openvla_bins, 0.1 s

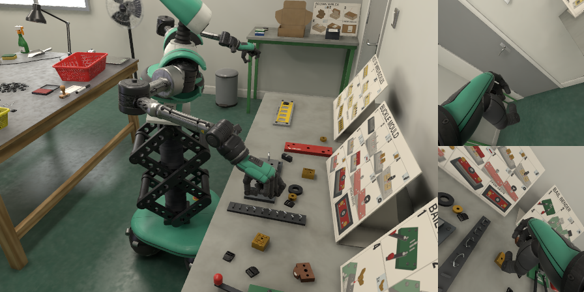R 124 143 956, 10 92 39, 95 3 -30, 19, tips 17 23 106, 17 71 108, 6 43 74, -9 40 66, -21 39 60. L 197 -492 2002, 36 63 69, -91 40 10, 14, tips 17 -27 106, 17 -67 108, 6 -44 74, -10 -40 66, -21 -39 60. Base. Camera 731, -1 -86 -51

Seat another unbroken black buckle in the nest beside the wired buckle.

116 138 117 131 134 132 51 128 128 128 128 128 128 128 128 128 128 128 128 128 128 128 128 128 128 128 128 128 37 128 128 128 128 128 128 128 128 128 128 128 128 128 128 128 128 128 128
